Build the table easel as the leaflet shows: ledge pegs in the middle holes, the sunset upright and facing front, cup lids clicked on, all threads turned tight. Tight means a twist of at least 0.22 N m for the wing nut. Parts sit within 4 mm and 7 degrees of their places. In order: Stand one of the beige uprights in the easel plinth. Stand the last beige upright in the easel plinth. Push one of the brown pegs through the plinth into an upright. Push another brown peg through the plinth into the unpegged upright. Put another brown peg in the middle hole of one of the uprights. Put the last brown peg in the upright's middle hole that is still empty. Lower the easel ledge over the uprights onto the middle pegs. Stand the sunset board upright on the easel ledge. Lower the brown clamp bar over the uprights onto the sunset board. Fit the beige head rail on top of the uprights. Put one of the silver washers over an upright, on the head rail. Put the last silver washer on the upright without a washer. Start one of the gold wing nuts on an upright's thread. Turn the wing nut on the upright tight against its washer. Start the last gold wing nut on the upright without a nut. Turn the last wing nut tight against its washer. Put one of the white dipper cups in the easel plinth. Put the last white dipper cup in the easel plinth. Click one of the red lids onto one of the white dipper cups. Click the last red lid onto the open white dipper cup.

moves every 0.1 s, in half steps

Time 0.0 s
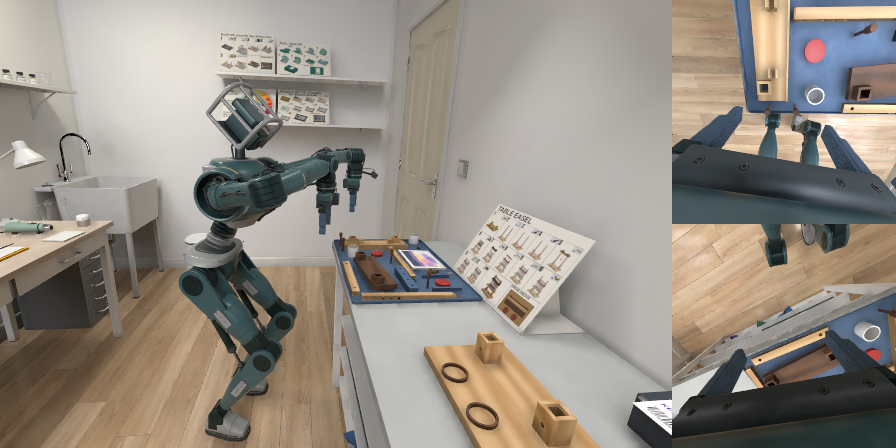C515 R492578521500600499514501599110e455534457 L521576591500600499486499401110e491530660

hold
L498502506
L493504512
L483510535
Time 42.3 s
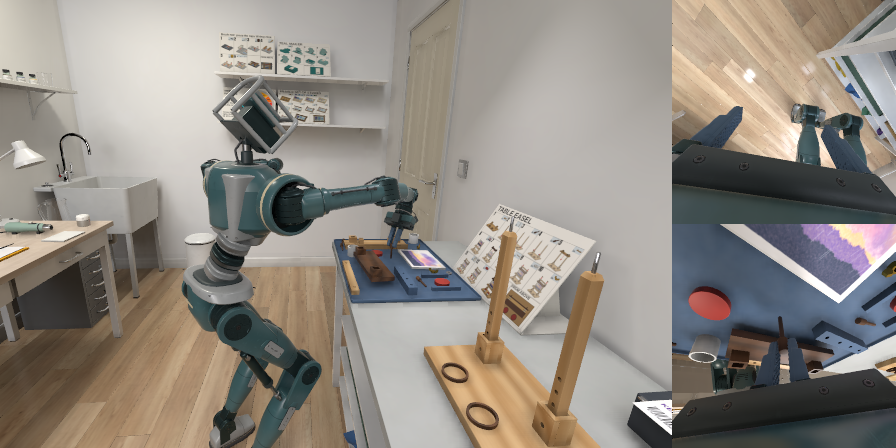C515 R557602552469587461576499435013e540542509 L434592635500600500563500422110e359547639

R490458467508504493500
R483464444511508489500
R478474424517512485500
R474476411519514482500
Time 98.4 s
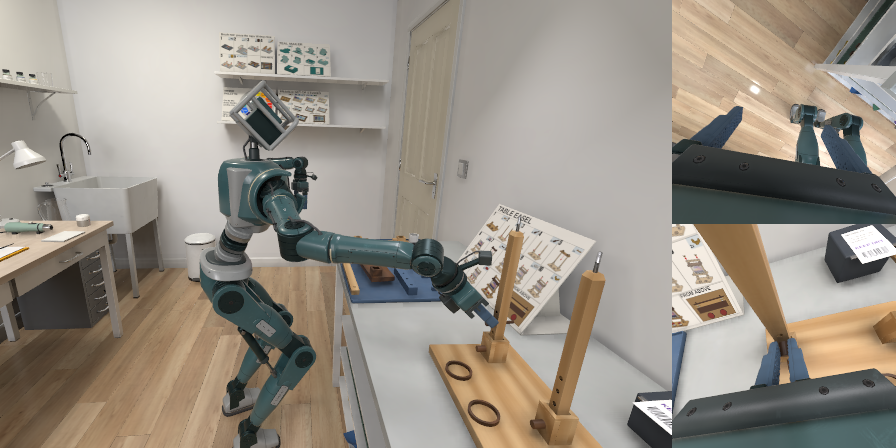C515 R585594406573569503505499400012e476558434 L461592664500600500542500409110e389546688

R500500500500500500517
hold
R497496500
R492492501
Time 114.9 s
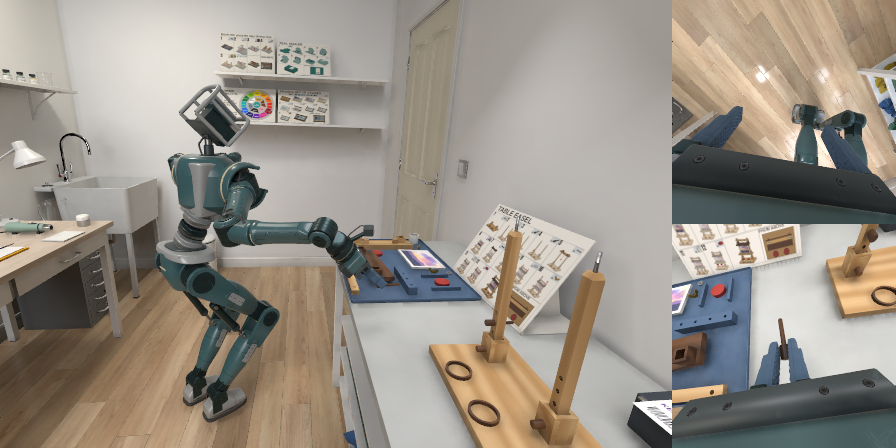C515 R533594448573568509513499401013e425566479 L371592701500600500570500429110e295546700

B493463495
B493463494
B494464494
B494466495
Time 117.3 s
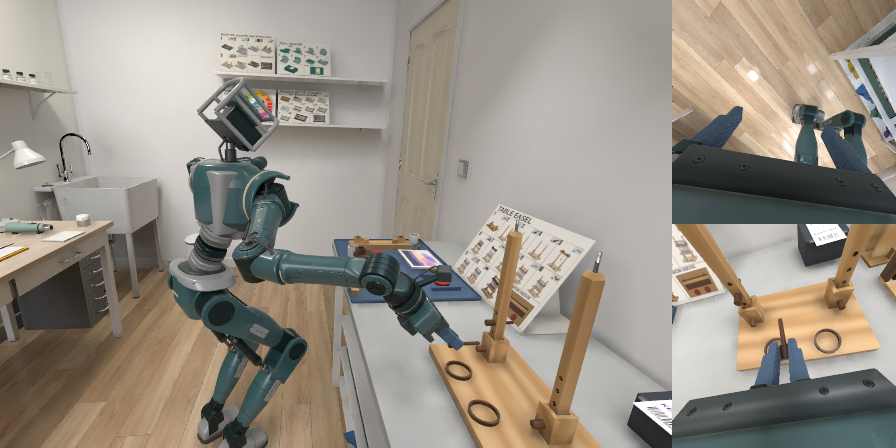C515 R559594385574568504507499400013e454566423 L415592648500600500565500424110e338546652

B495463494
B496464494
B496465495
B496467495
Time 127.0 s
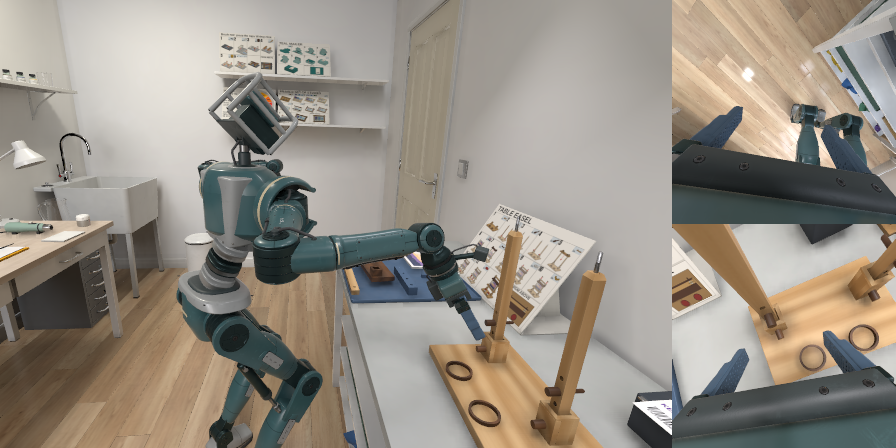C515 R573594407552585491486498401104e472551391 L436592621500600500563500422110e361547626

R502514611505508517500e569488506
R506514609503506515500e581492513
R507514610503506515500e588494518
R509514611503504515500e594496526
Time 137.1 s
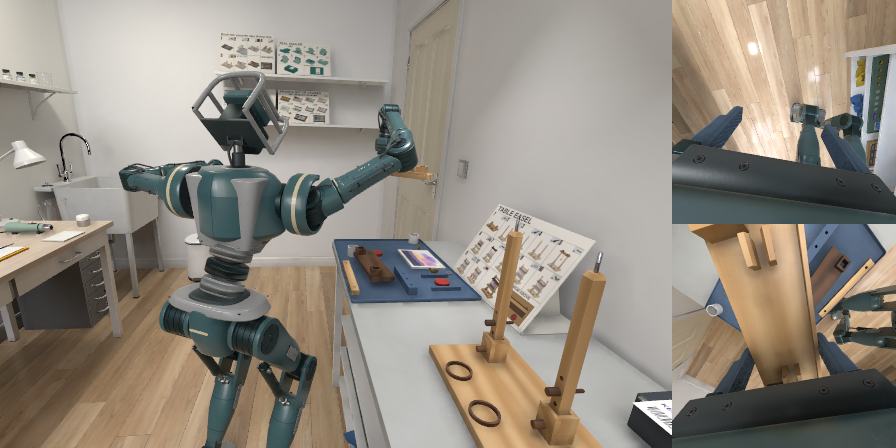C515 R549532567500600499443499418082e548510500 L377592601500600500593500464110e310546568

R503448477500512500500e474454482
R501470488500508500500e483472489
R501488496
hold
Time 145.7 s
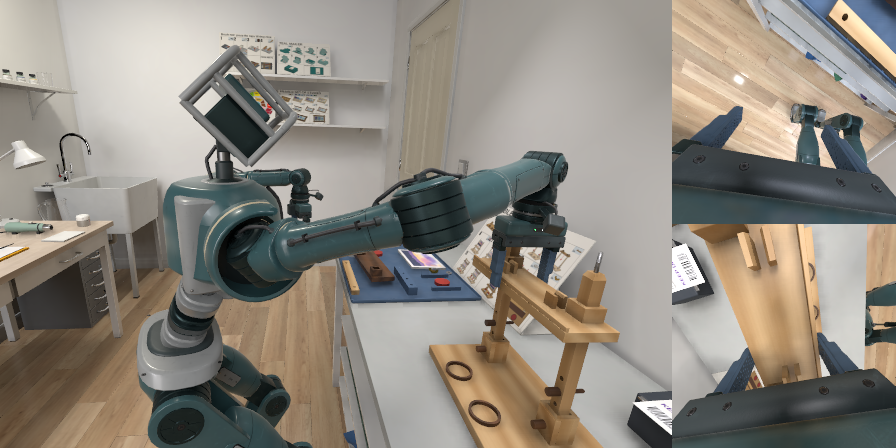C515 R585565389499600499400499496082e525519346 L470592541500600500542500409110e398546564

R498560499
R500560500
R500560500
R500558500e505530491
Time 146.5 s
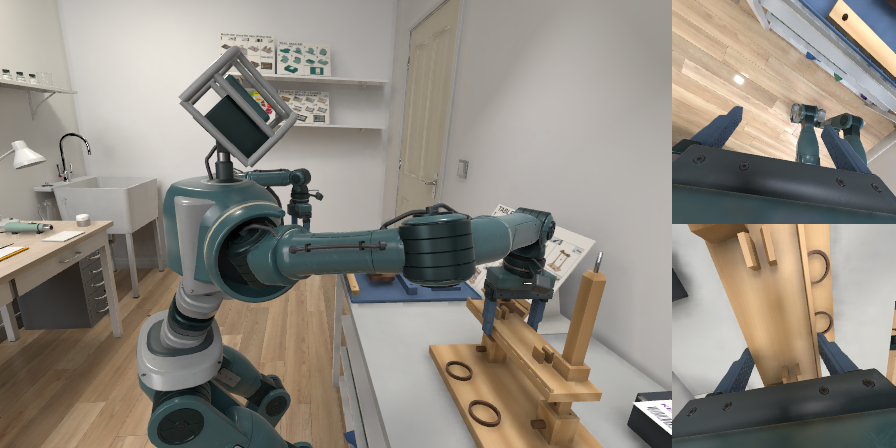C515 R585590389499600499400499495082e527529343 L470592541500600500542500409110e398546564

R498514499
R500504500
R500500500
hold
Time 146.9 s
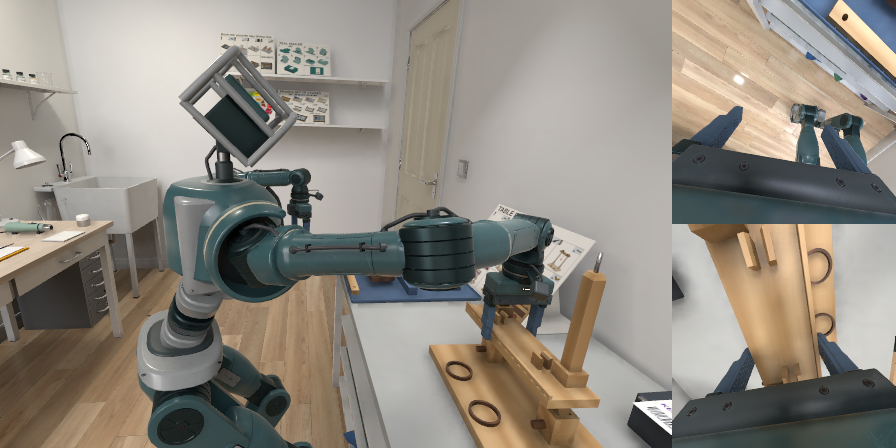C515 R585592389499600499400499495082e527530343 L470592541500600500542500409110e398546564

hold
R500500500500500500518
R500498500
R500492500
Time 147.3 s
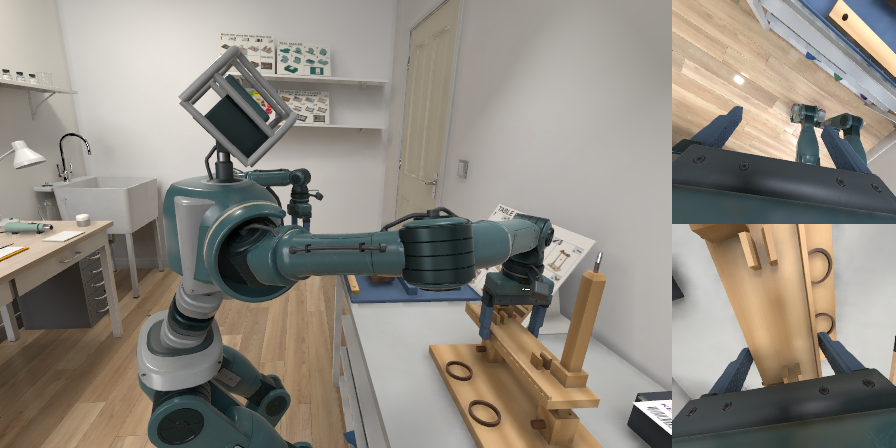C515 R585592389499600499400499495090e527530343 L470592541500600500542500409110e398546564

R500486500
R499470502
R497456500
R490450500
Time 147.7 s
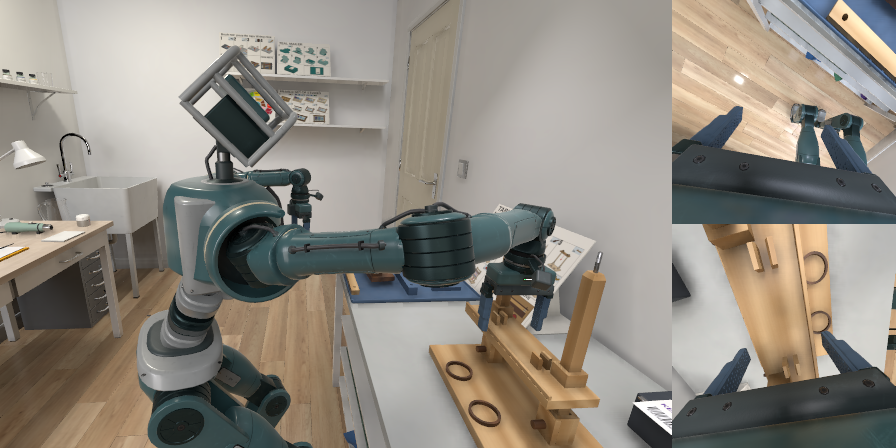C515 R584586389499600499400499495100e526528343 L470592541500600500542500409110e398546564

R477456500
R460468499
R446482498
R438490497
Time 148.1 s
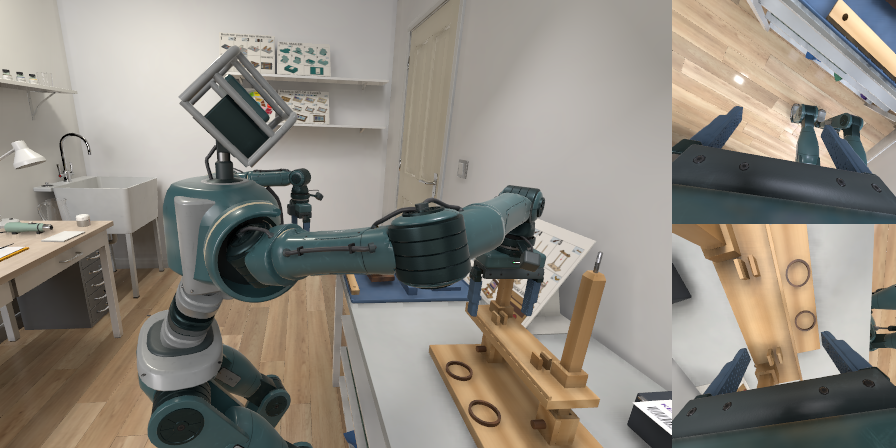C515 R576579389500600499400500495100e522527338 L470592541500600500542500409110e398546564

R436492498
R438494497
R447496496
R466498498
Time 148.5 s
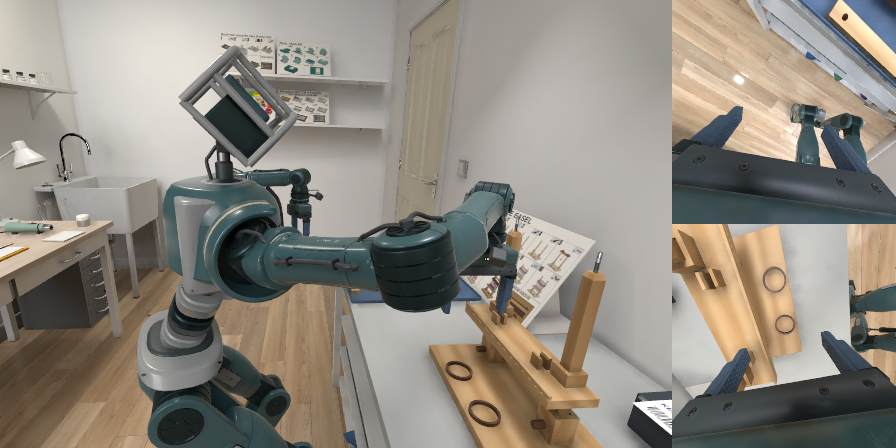C515 R563577388500600499400500495100e517530331 L470592541500600500542500409110e398546564

R480498500
hold
hold
hold
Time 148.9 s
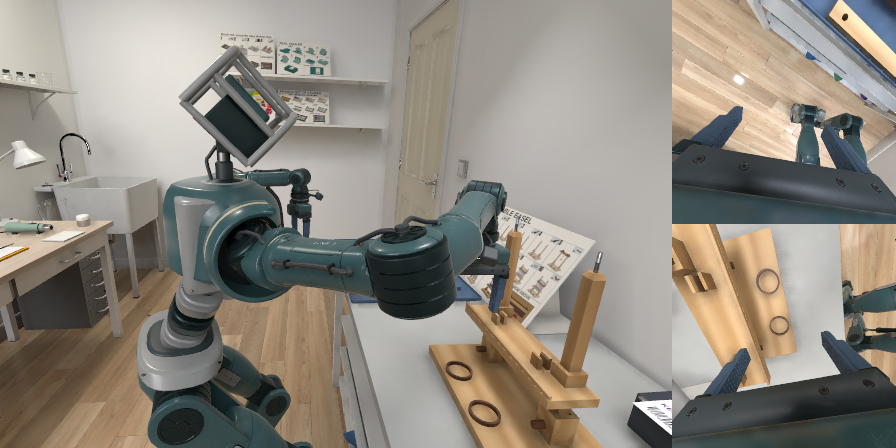C515 R561577388499600499400499495100e516530330 L470592541500600500542500409110e398546564

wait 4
B500501500
B502505499
B503510498
R500500503 B505516496
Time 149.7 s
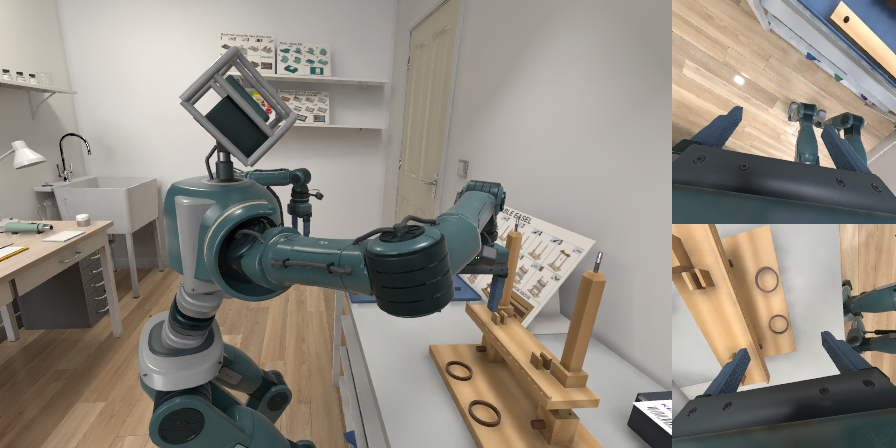C515 R561577390499600499400499496100e515530332 L470592543500600500541500409110e398546567

B507520495
B508525494
B509528494
B510531493
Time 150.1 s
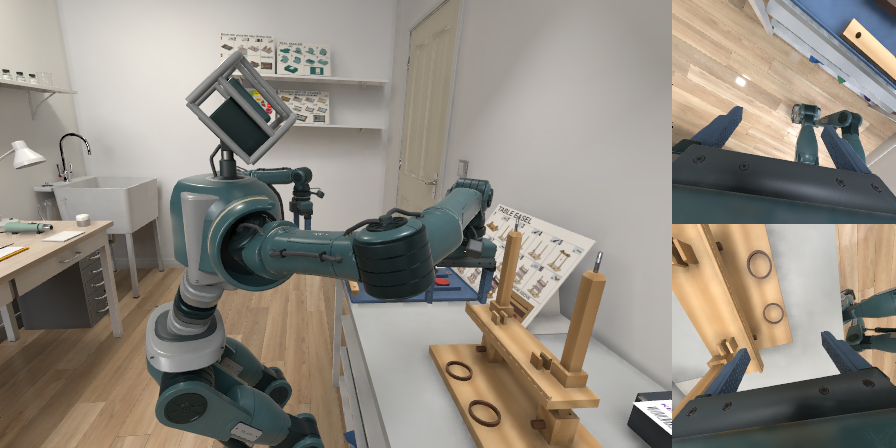C515 R559577397499600499400499497100e512530341 L471592551500600500540500408110e400546578

B511534492
B511536491
B512536491
B512536491
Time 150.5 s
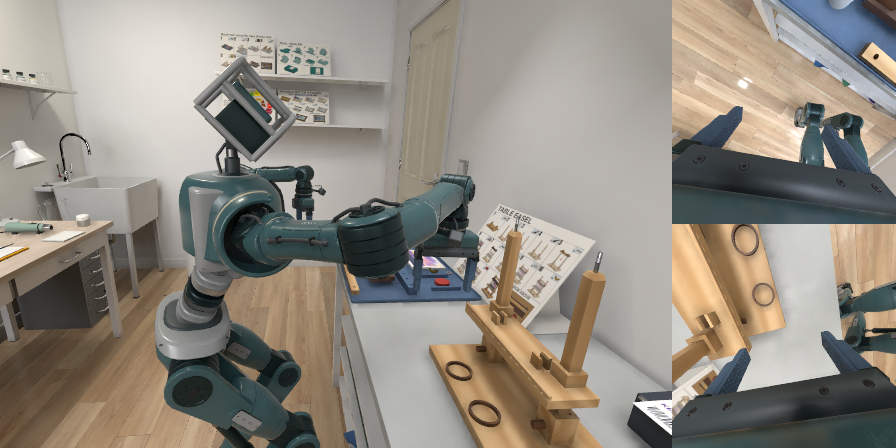C515 R556577411499600499400499500100e508530355 L472592568500600500537500407110e401546594

B512535492
B511534492
R500500500 B510532492
B509529493
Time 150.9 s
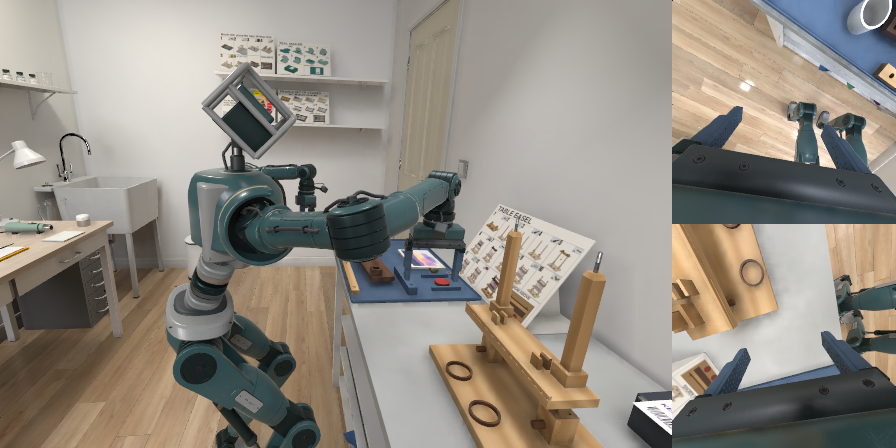C515 R554577424499600499400499502100e505530368 L474592582500600500535500406110e404546611

B508525494
B507521495
B506517496
B504512497
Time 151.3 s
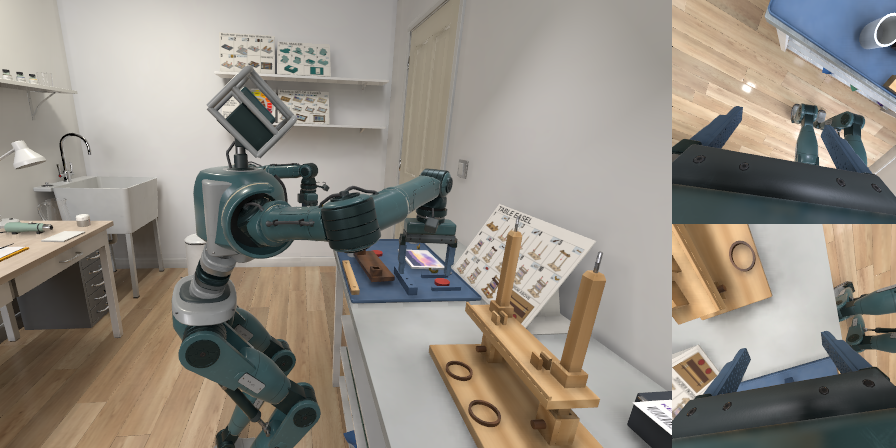C515 R552577432499600499400499504100e503530377 L475592592500600500534499406110e406546621

B502506499
B500502500
B501504499
B502509497
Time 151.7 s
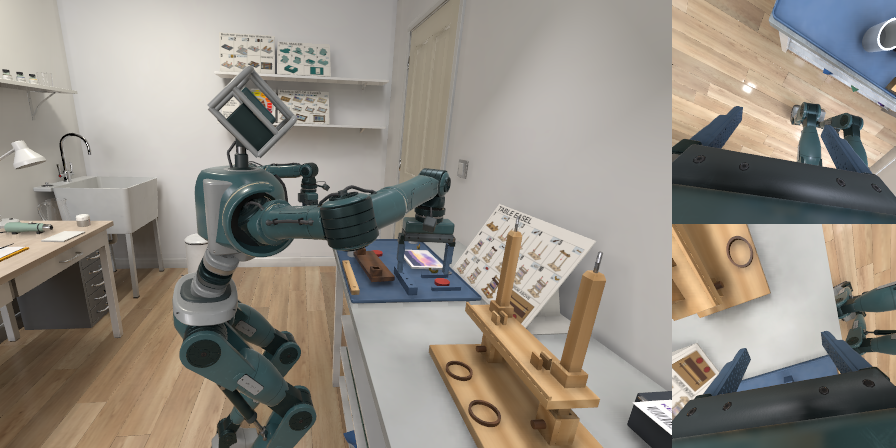C515 R552577433499600499400499504100e502530379 L475592593500600500533500406110e406546623

B503515496
B504520496
B505524495
B506528494
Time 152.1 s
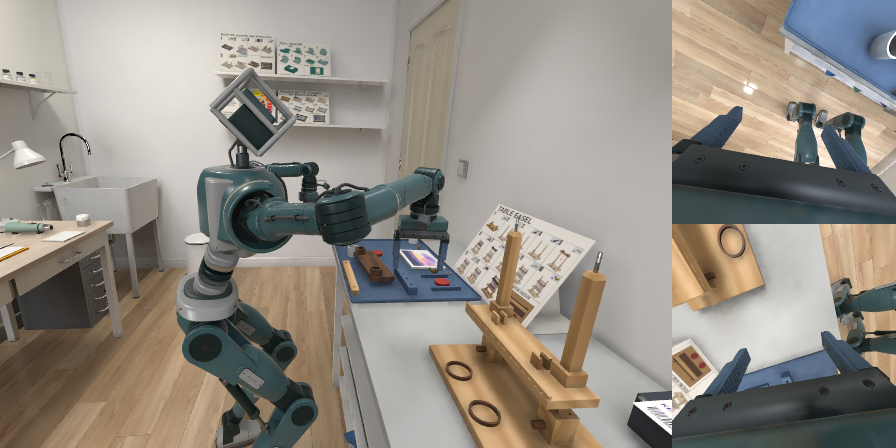C515 R550577440499600499400499506100e499530386 L475592601500600500532500405110e407546632

B507531493
B508533492
B508535491
B508536491
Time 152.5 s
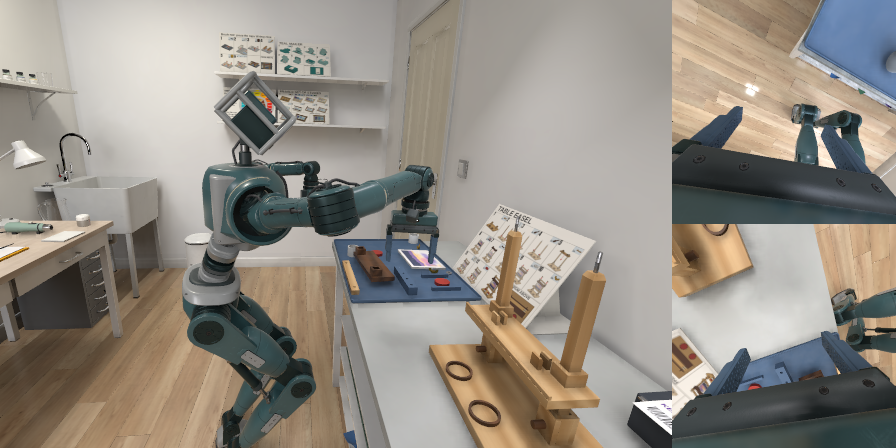C515 R548577452499600499400499508100e495530399 L476592614500600500530500405110e408546647

B508537491
B508536492
B508535492
B507533492
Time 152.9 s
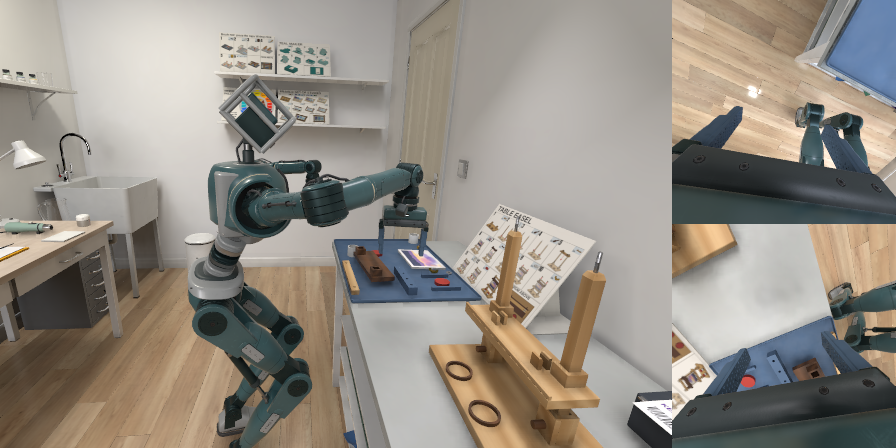C515 R545577465499600499401499511100e491530413 L478592629500600500527500404110e411546663

B507531493
B506528494
B505524494
B504520495
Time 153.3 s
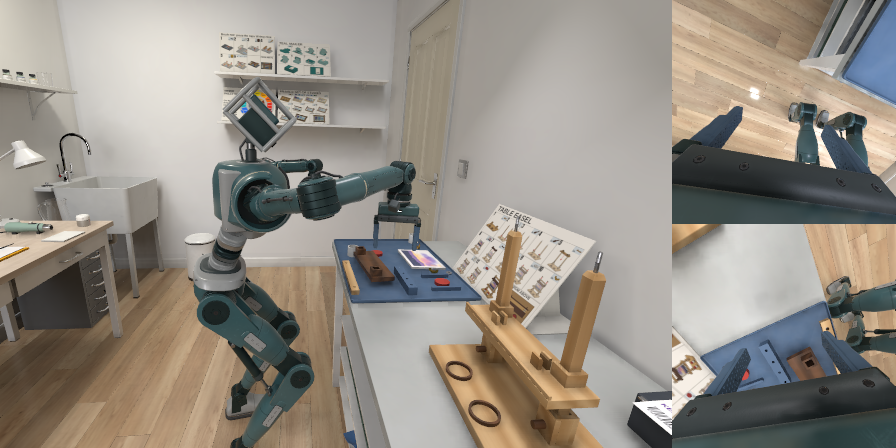C515 R543577475499600499401499513100e488530425 L479592641500600499525499403110e413546676

B503515496
B502510498
hold
B507500500
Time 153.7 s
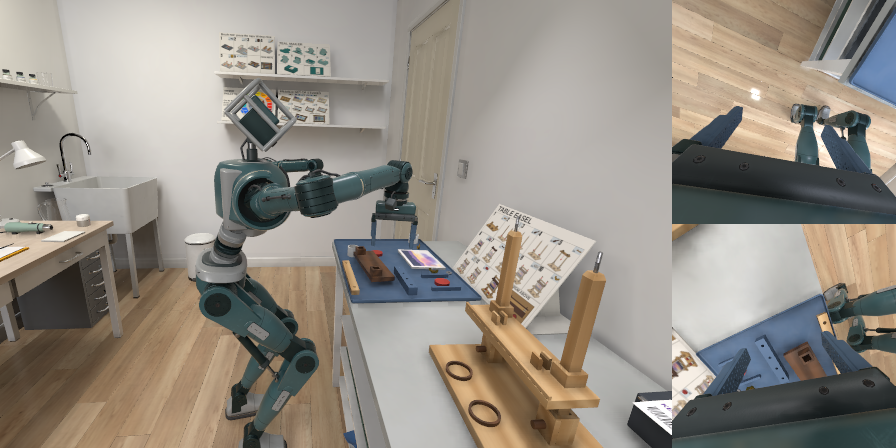C515 R542577479499600499401499513100e487530429 L479592645500600499525499403110e413546681

B520496500
B534493499
B539493499
B534494500
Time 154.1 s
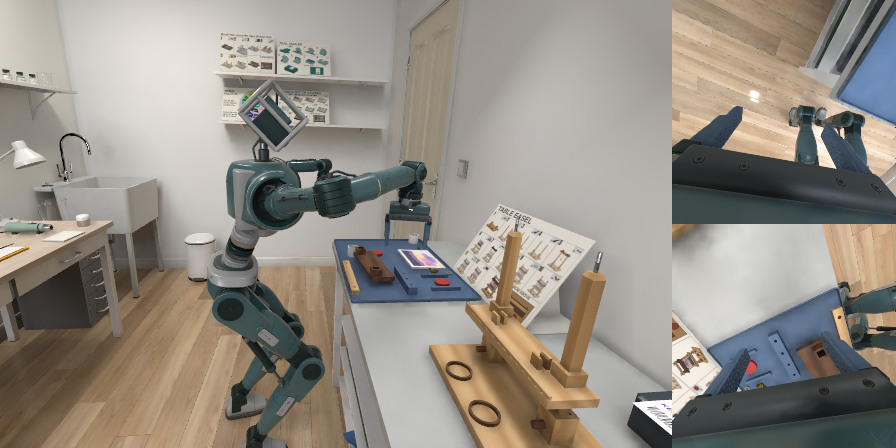C515 R552577479499600499401499513100e499530429 L490592645500600500525500403110e426546681

B519497500
hold
hold
hold
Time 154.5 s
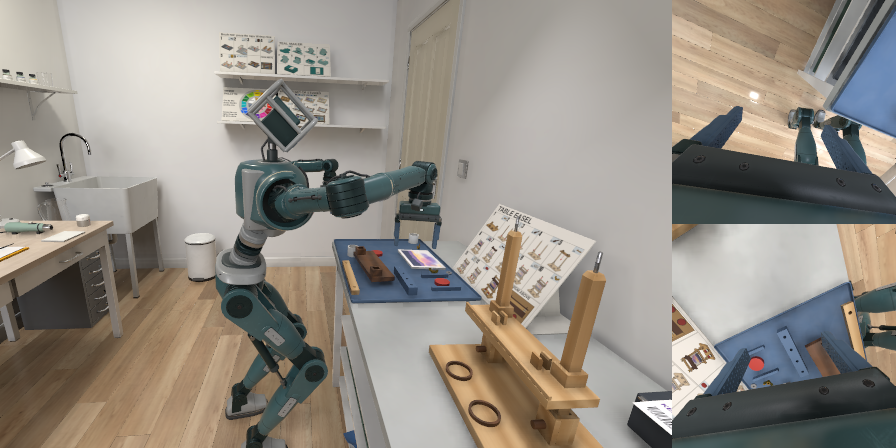C515 R559577479499600499401499514100e504530430 L497592646500600500525500403110e431546682

hold
hold
hold
R503500502500498500460 L507502495500500500460
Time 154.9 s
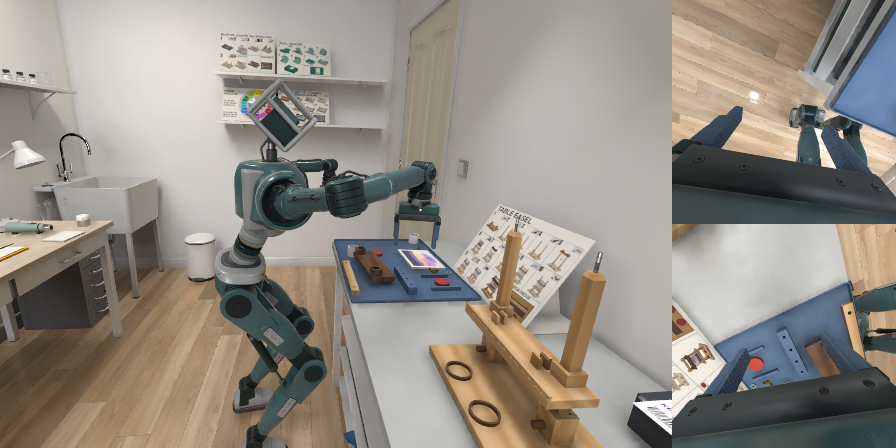C515 R559577479499600499401499514100e504530430 L497592646500600500525500403110e431546682

R508504506500494500460 L518504486500500500460
R514508514500486497460 L541506471498502499460
R520512523498476496460 L563510456497502498460
R521518535498468496467 L580512444495502496460
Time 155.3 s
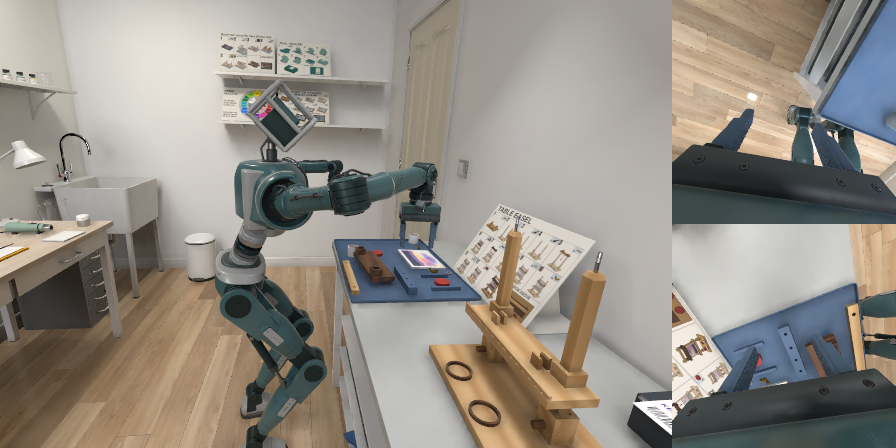C515 R562579482501600498400501503070e507529432 L505593640501600498524498403077e441545682

R522522543498464496500 L587514439494504495500
R521522545499464494500 L589516435494506495500
R520522546501464493500 L590516434494506495500e595500470
R520522546501464493500 L590516434492506494500e590498464
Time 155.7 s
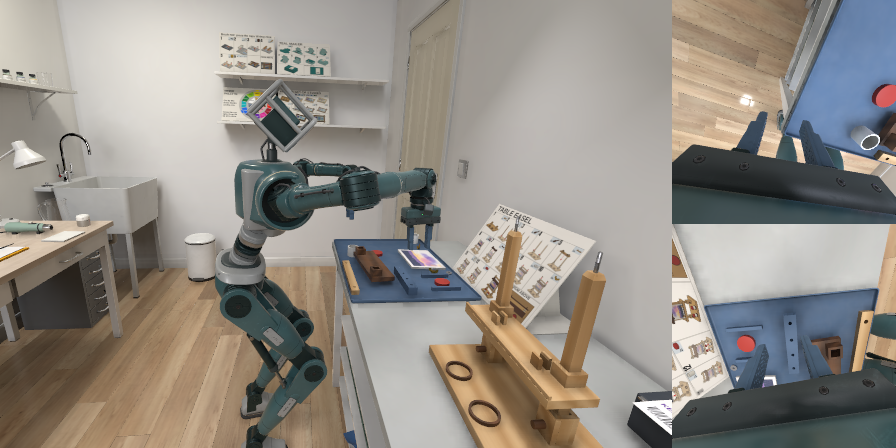C515 R566584492505600498403504476046e513528438 L524597626503600494520493402046e463546677

R521522545501462496500 L590514434492506494500
R521520545501462496500 L590514434492504494500
R521522547502464494500 L592514435492504494500
R521522547502464494500 L591516437494506495500
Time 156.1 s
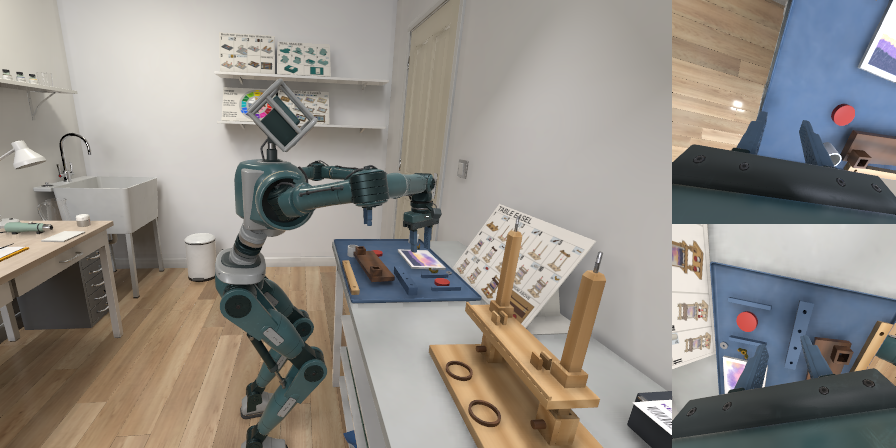C515 R571588502509600501414508450046e519528444 L544600611506599488516487402046e482547666

R520522546502462494500 L592514435494506495500
R520520546502462494500 L592514435492506494500e566508432
R520520546502464494500e522500530 L592514435492506494500e562508424
R520522546504464495500e520500529 L591514437494506495500e562510419
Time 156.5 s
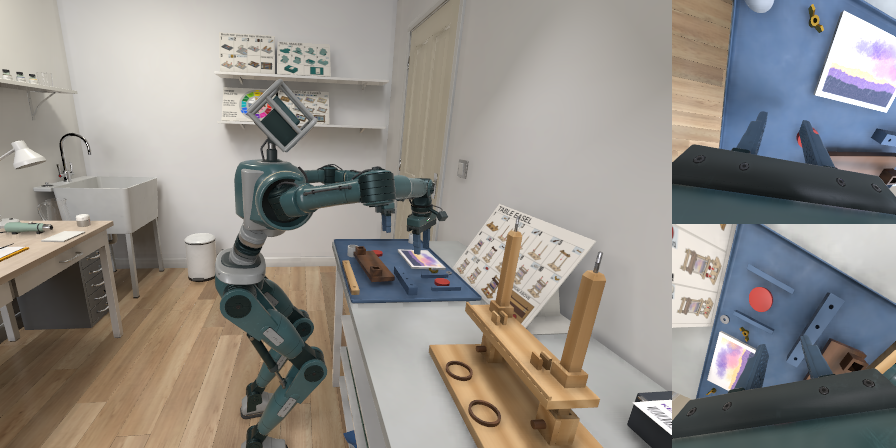C515 R575593512512599505432511428046e524528450 L563604597508598482511481402046e497549651

R520522546504464495500 L589514435494504495500
R520520546504464495500 L583512440494504495500
R518520548504462495500 L572510450494504495500
R518522548504462495500 L552508467
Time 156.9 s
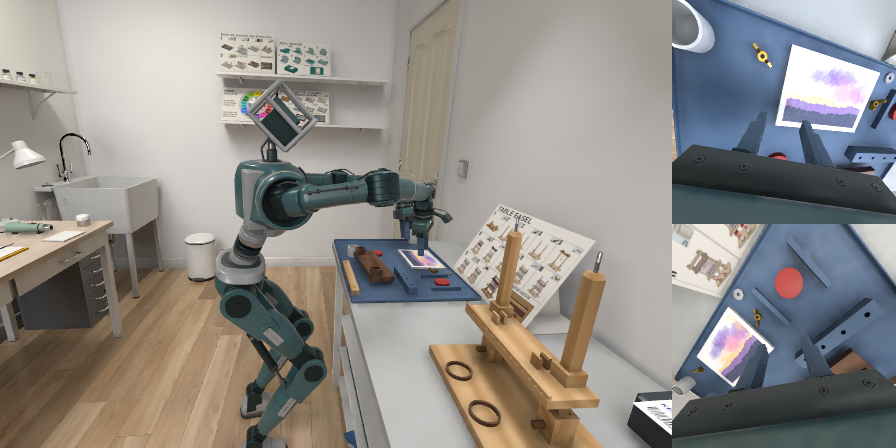C515 R579598522512599511455515412046e529530457 L581607584510597477508477403046e508552630

R518522548505464497500 L529504482498502496500
R518520548505464497500 L512500494
R517520546505464497500
R517520546505464497500
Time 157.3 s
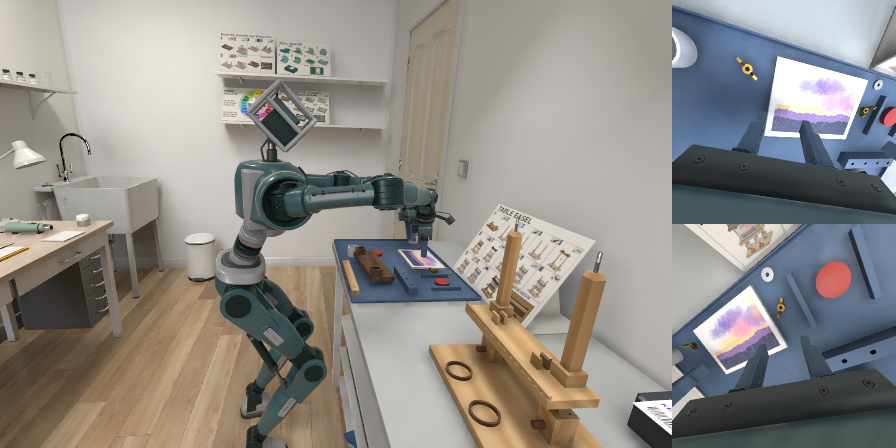C515 R583602533510598517481519404046e533535464 L584607581511597476506476403046e509553625

R517522546505464497500
R517520544505466497500
R514516537504470498500
R509510525503480500500
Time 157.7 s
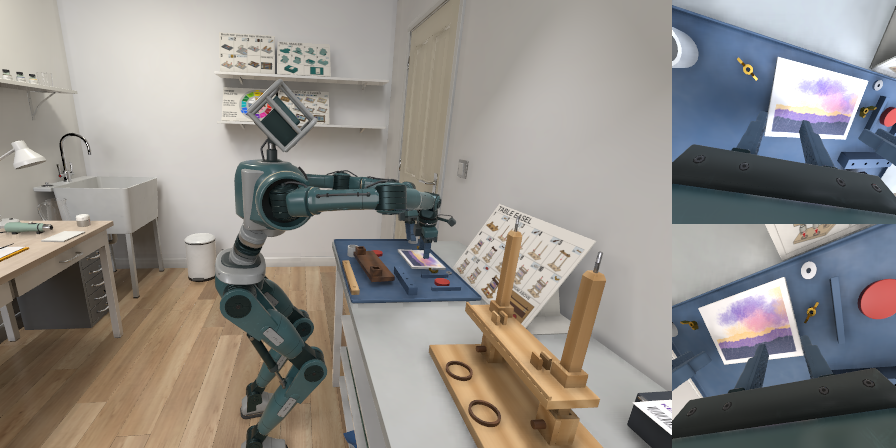C515 R587607542507597523507522403046e537539472 L584607581511597476507476403046e509553625

R504506514501490498500
R502502504501496498500
hold
hold
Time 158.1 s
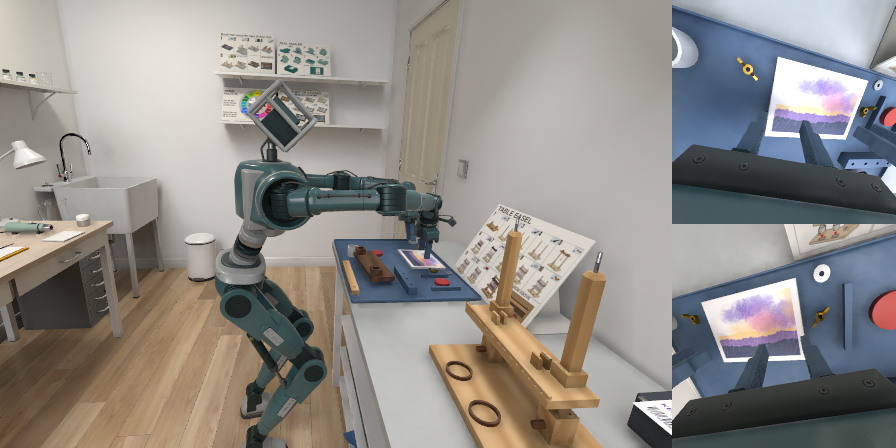C515 R587607544506597524512523403046e537541473 L584607581511597476506476403046e509553625

hold
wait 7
R498504499 L501504498
R497510498 L504510498
R494520495 L505522497
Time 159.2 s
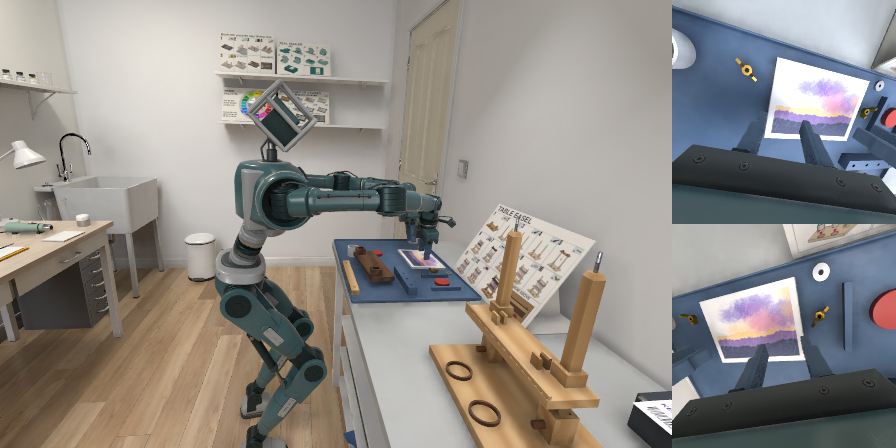C515 R587609543506597524512523403046e537541473 L585609581511597476506476403046e510553625

R492530494 L505532497499500502500
R494536495 L505538497
R497536498 L502536497
R498528499 L501528498
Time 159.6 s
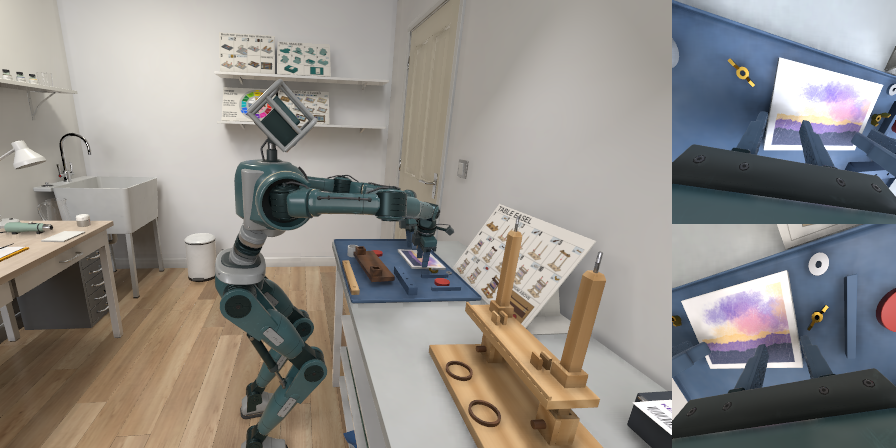C515 R586616542506597524512523403046e537544472 L585617580510597476507475403046e510557622

R500520500 L500520500
R500510500 L500514500
R500506500
R499502504 L501502496
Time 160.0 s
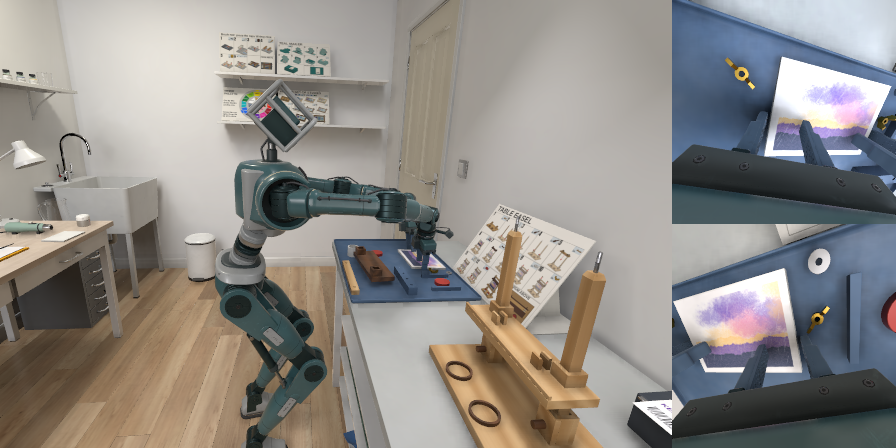C515 R586618543506597524512523403046e538545472 L586619580510597476507475403046e510559621

R500500510 L502500491
R499500512 L501500488
R498500509 L500498490
R498498509
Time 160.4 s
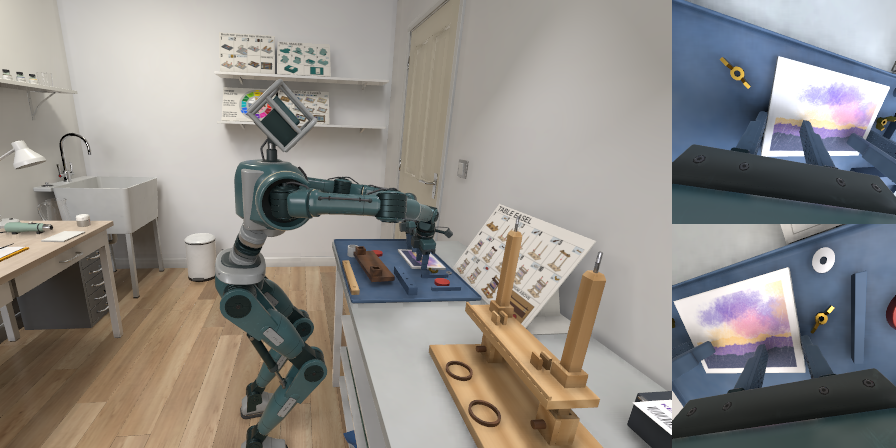C515 R586618544506597523511522403047e538545474 L586619579510597477507476403047e510559619

R498496509502500501500 L500496490
R498488509 L499488492
R498482509 L499482492
R500478510503498500500 L498478493
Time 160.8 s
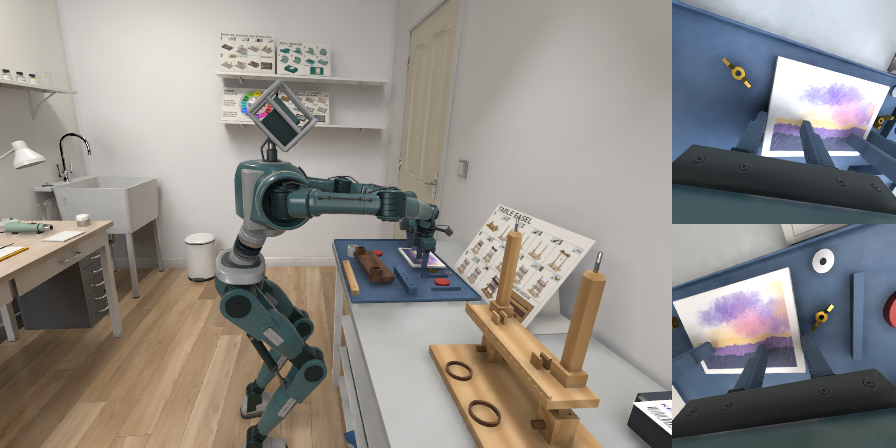C515 R586617544506597523511522403047e538545474 L586617579510597477507476403047e510558620

R499478514503496500500 L497478498497498498500e498484519
R499480527504488495500 L489482511497490495500
R498484544505482491500e504490521 L480486525499484492500
R498488557504476488500 L470490538499478489500
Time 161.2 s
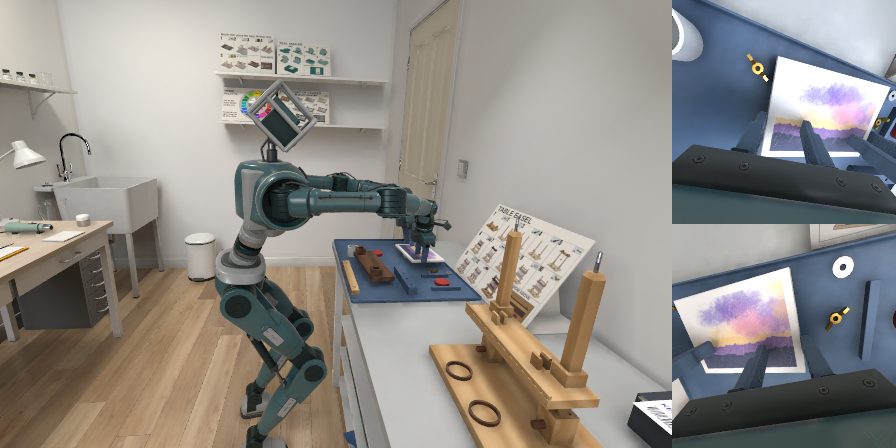C515 R586613549508597524521522405047e538543476 L583613585517596479515477404047e508555629

R496492566506470487500 L465490544500472487500
R497494572507468485500 L463492547501470486500
R497494574508468486500 L464494548501470486500
R496494576508468486500 L466494547501472486500
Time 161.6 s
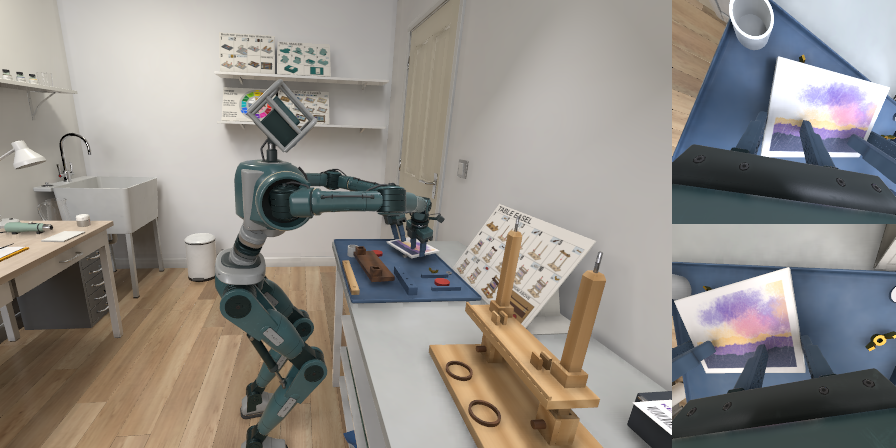C515 R586612563511595529544521413047e540544484 L575612596531594487533477409047e499554647

R496494576510468487500 L468492546503472487500e459486555
R496494579510468487500 L468492546503470487500e464486546
R495494580510468487500 L470494545506470487500e466486540
R494496579511468489500 L470494545506470487500
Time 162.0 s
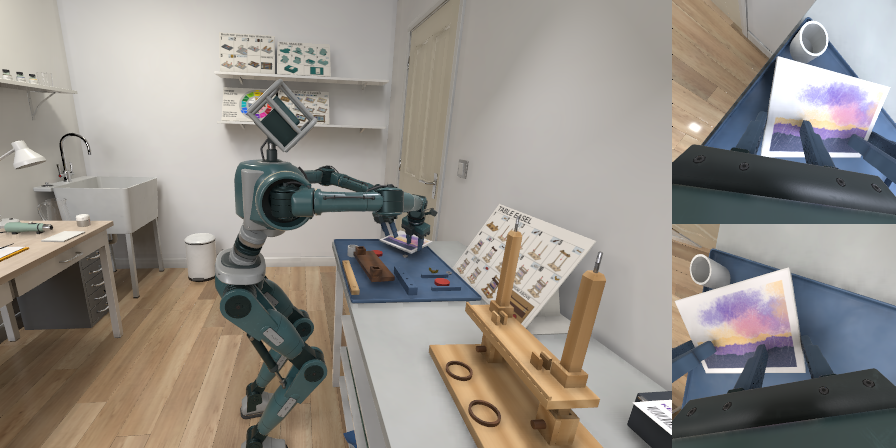C515 R586612576513593535562520424047e540546494 L569612607539592499549478416047e491551657

R494494579513468490500 L471490543506472487500
R492496578513470490500 L475494541507472488500
R493500573512472491500 L479500537506474489500
R491510557509478495500 L486508524503482492500
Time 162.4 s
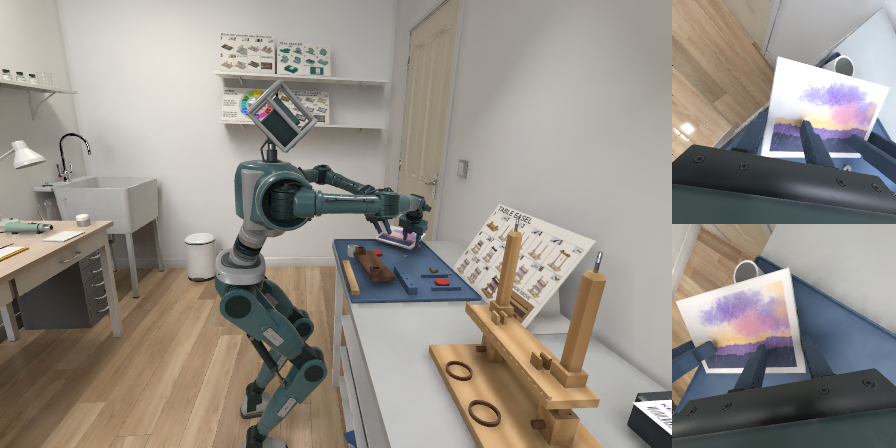C515 R586611591511589544579519442047e540551504 L562611617546588514565478427047e486550663

R492516539508486496500 L492514514502490494500
R491520524507492498500 L498516503
R492518514 L502516497
R491512508 L504510495498500499500
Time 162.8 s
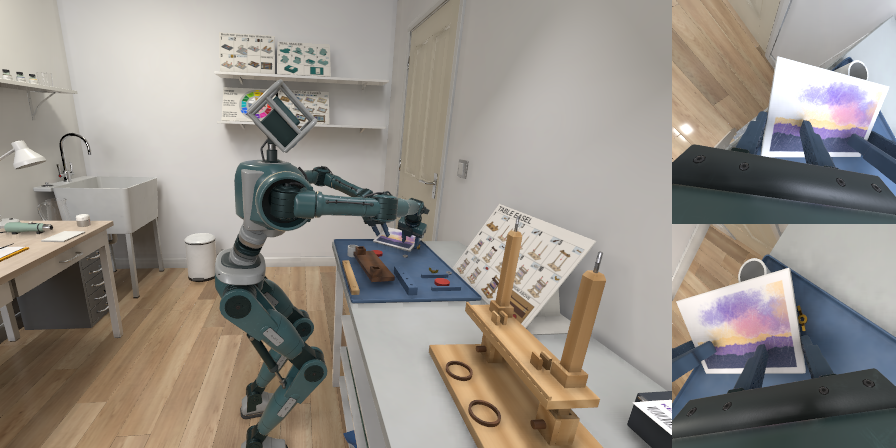C515 R586615594511588547581519445047e539554507 L561615619546587517567479429047e485552664

L502504494
R496502505 L500500497
R499502502 L497500500
R503500500 L496500502
